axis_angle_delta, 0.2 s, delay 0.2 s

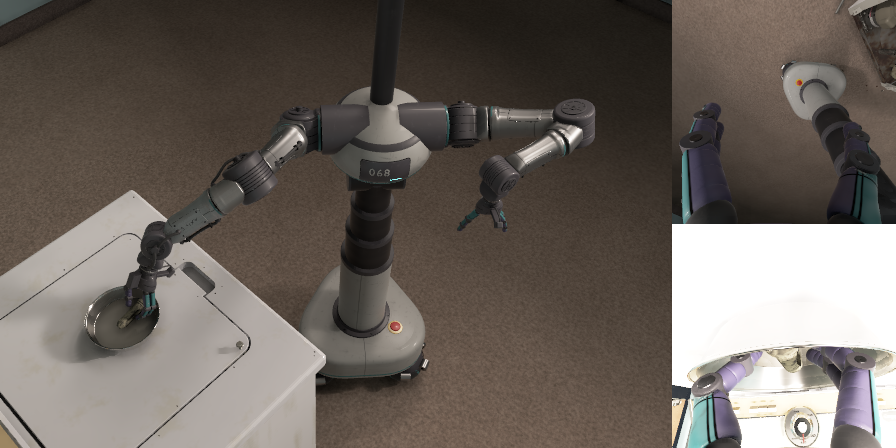R 366 -541 942, 39 -39 -84, 71 70 1, 29, tips 0 -21 95, 8 18 95, -8 21 96. L 220 215 985, 0 0 -100, 0 -100 0, 83, tips 0 50 96, 8 -49 97, -8 -49 97. Camera 1115 -199 2161, -61 6 -79, 7 100 2

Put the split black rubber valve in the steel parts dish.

right position: 0.1 0.1 0.1; rotation: 0.15 0.89 0.43 0.2; gripper: 3.5; thumb: 0.0 0.0 0.1; index: 0.0 1.2 0.3; middle: 0.0 0.1 0.0
left position: 0.0 0.0 0.0
